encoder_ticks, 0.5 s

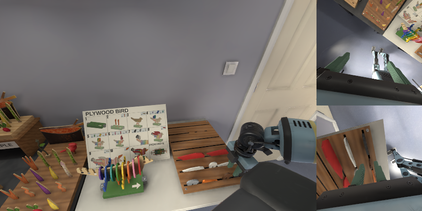R joints 97 101 -105 125 -104 69 -44, 266 -484 69, 0 -1 -100, -94 33 0, 28. L joints 7 132 38 111 137 -94 41, 344 304 459, 0 0 -100, 0 -100 0, 110. Torso joints 477. Base. Head -28 32. Camera 142 -43 600, 74 -40 -53, -48 -88 0
3147,3194,851,3472,867,2831,1551,28,2125,3548,2482,3310,3603,983,2513,110,477,0,0,2048,1724,2414

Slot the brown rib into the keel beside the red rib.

3143,3191,848,3471,863,2825,1554,28,2126,3547,2483,3310,3603,983,2513,110,478,0,0,2048,1725,2414
